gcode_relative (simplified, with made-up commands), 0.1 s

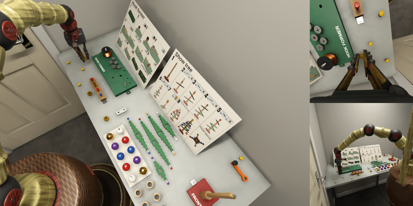R 548 532 68, 0 0 -100, -91 41 0, 14. Base. Camera 350 -272 877, 32 33 -89, 73 -69 1

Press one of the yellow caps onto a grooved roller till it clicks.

G91 G1 X14.6 Y-15.7 Z4.1 A0.1 B0.0 C2.0 S0.2
